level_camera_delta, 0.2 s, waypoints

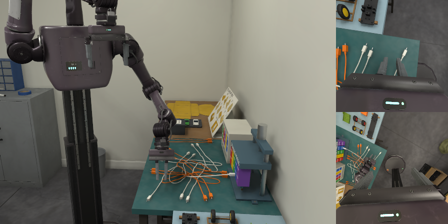R -199 114 936, 0 100 0, -89 0 -45, 110. L -25 623 1062, 0 88 -47, -100 0 1, 24. Base. Camera 706, 0 29 96, 100 0 0

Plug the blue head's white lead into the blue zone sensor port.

R500500499500500500500 L470509490500531501500 B500500500
